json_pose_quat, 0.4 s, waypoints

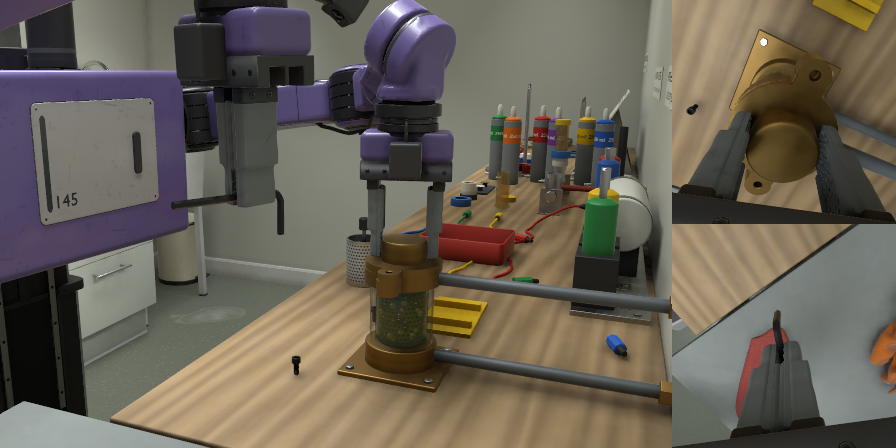R 538 -222 239, 1 2 -100, 96 -29 1, 4. L 547 42 139, 0 0 -100, 93 36 0, 50. Base. Camera 833 -613 323, -48 85 -22, 87 50 0
{"right": {"position": [0.538, -0.222, 0.239], "rotation": [0.005, -0.803, -0.596, -0.012], "gripper": 0.004}, "left": {"position": [0.547, 0.042, 0.139], "rotation": [0.001, -0.565, -0.825, 0.000], "gripper": 0.050}, "base": [0.000, 0.000, 0.000]}

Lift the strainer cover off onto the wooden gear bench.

{"right": {"gripper": 0.000}, "left": {"position": [0.542, 0.043, 0.164], "rotation": [0.000, -0.565, -0.825, 0.000], "gripper": 0.040}}
